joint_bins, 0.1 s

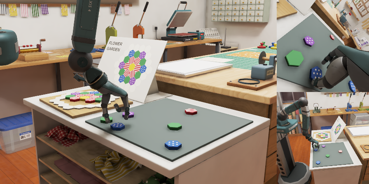R joints 2 56 135 -49 -8, 447 -4 45, 2 -9 -100, 100 8 1, 33, tips 15 13 125, 15 80 126, 6 44 74. Torso joints 748. Base. Camera 137 -961 399, 36 90 -25, 92 -38 -1

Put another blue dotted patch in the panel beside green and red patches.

128 132 126 126 128 90 128 128 128 128 128 128 128 128 128 128 128 128 128
